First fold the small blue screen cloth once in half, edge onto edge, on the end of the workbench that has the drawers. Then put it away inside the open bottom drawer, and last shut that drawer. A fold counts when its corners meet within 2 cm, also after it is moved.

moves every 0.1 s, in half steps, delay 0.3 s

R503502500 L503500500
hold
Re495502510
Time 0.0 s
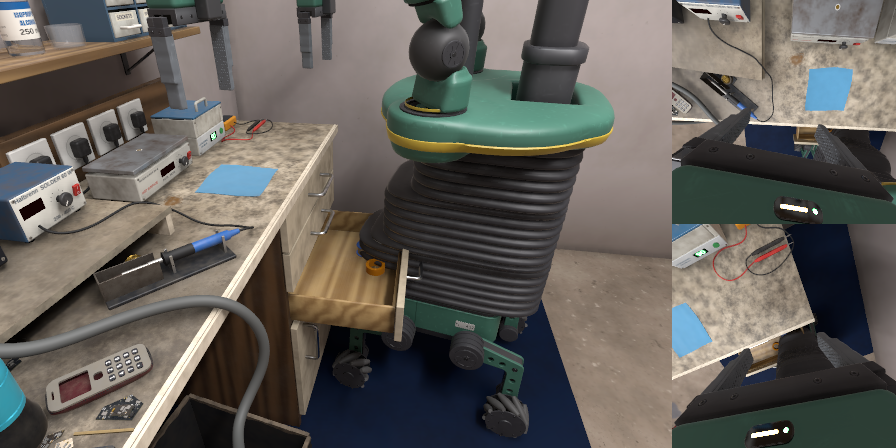C532 R484550520500600500535500594110e554460546 L445544411500600500535500594110e515463444

hold
R503500503e494502515
Re495502512
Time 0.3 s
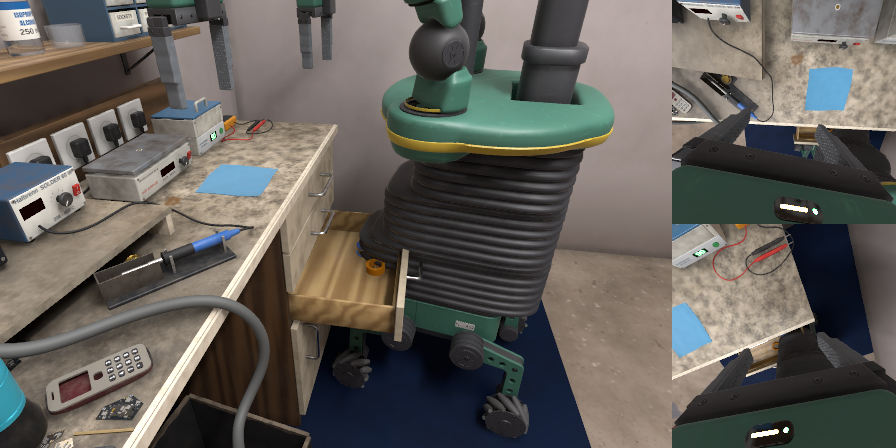C532 R484550520501600500535500594110e554460546 L445543411500600500535500594110e515463444

hold
hold
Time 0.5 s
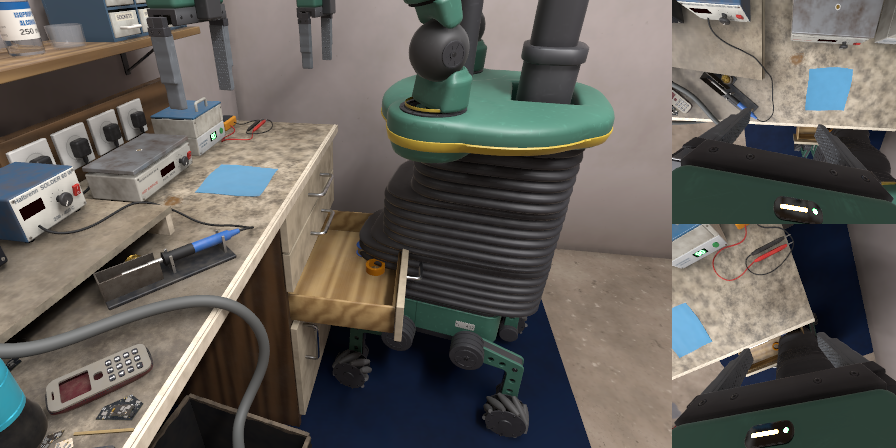C532 R484550520501600500535500594110e554460547 L445543411500600500535500594110e515463444

B499502501
B496509508
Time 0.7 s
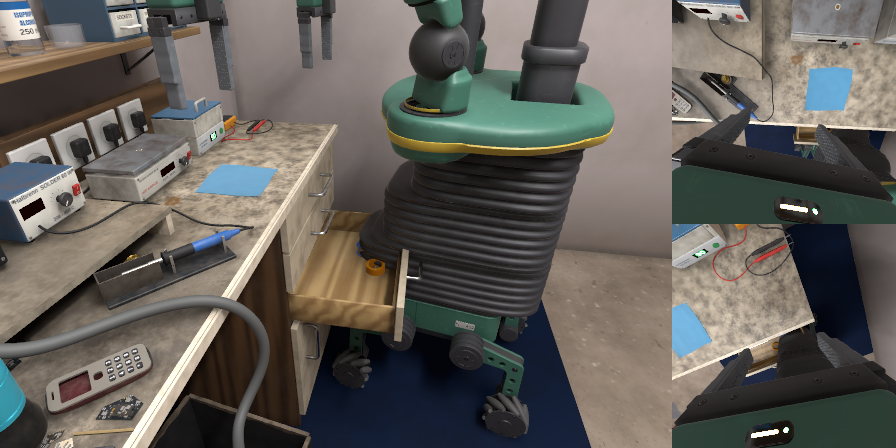C532 R484550520500600500535500594110e553460548 L445543411500600500535500594110e515463444

B491522518
L502504493 B485535527
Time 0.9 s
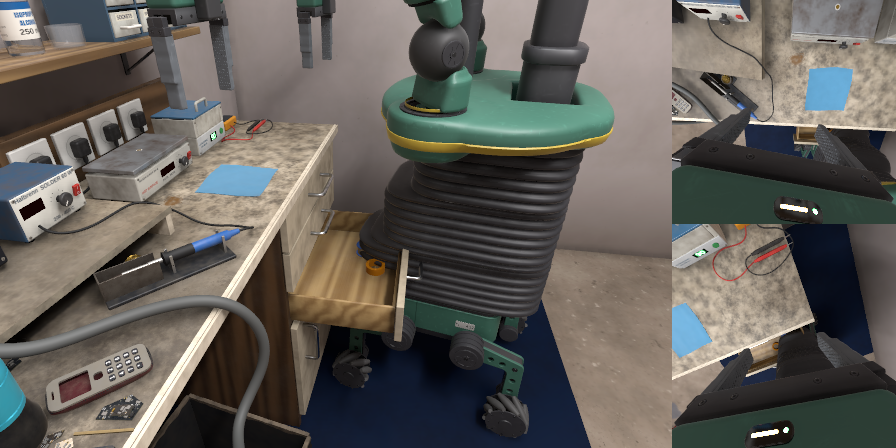C532 R484550520500600500535500594110e553460548 L445543411500600500535500594110e515463444

B480545535
B477551541
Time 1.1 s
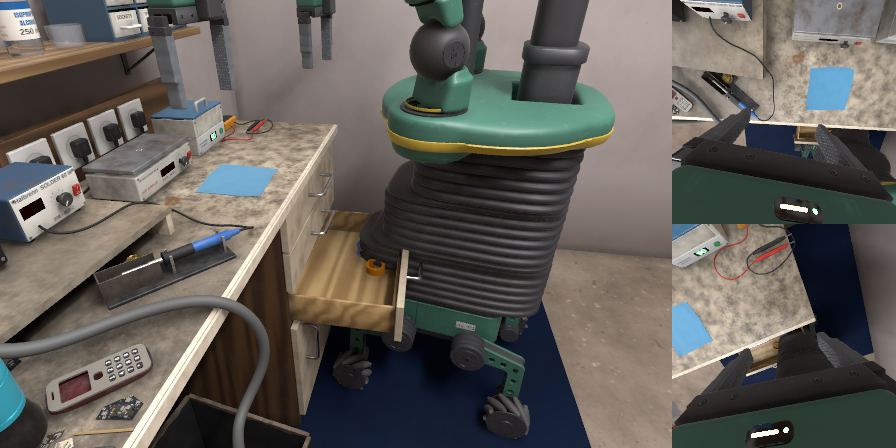C532 R483550519501600500534500594110e553460546 L446543409500600500534500594110e516463442

B476552543
B477550542
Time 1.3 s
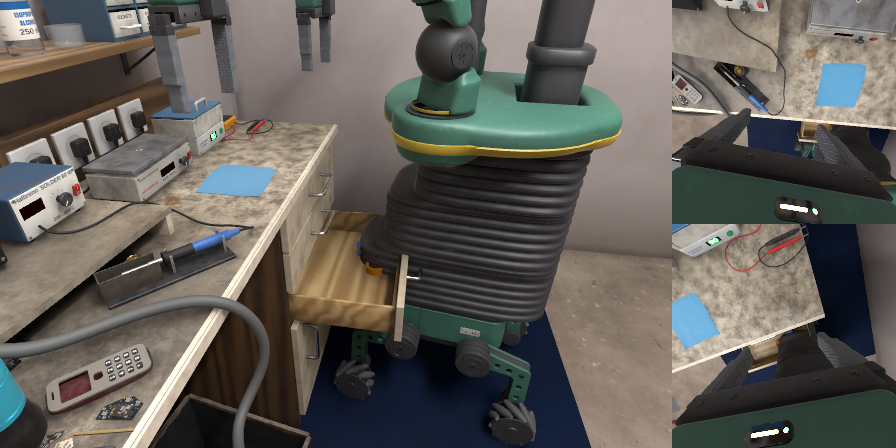C532 R483550508500600499530501595110e551461537 L450542397500600499530501595110e518463432

B479545537
B483536530
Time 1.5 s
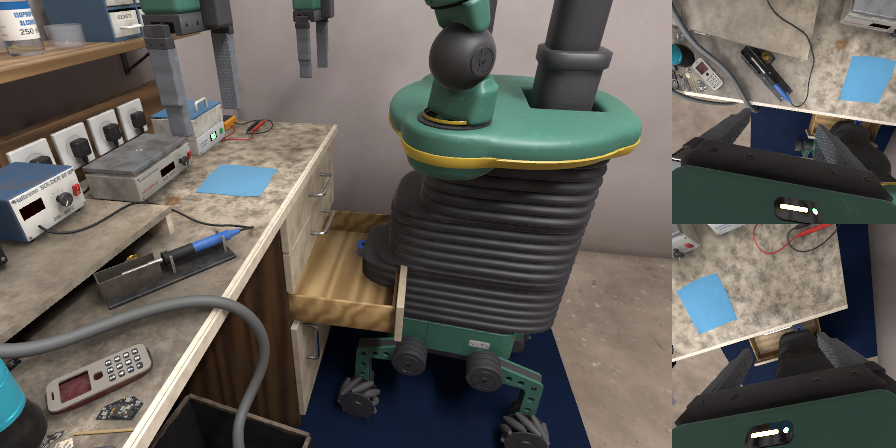C532 R483550488501600500524500597110e549461523 L458544375500600500524500597110e523463415

B489525522
R500502513 B495512511
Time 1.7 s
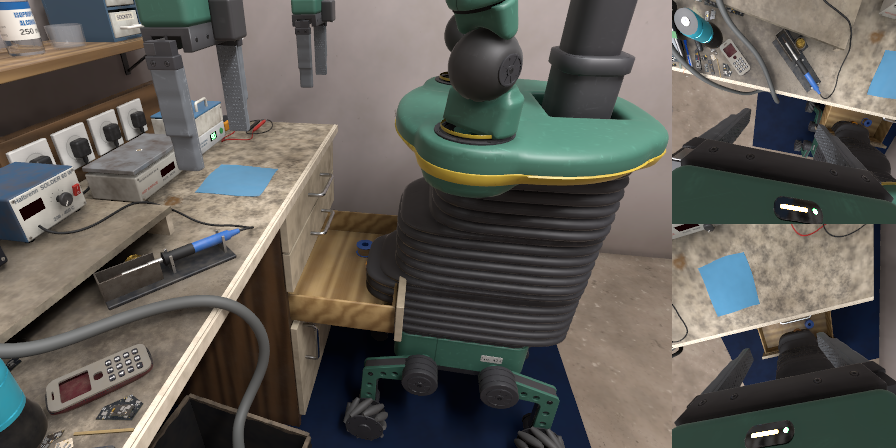C532 R485550468501600501518499598110e548461509 L467544354500600501518499598110e529463400

hold
hold
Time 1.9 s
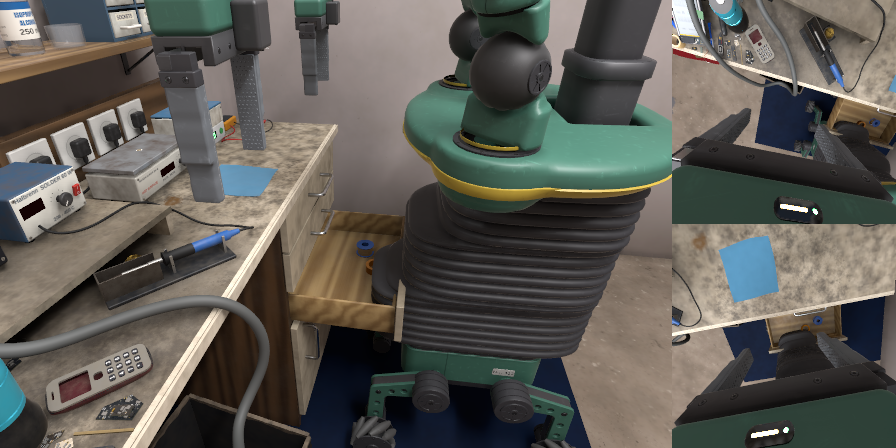C532 R487550454500600501513499599110e549460498 L474544339500600501513499599110e535463388

hold
hold
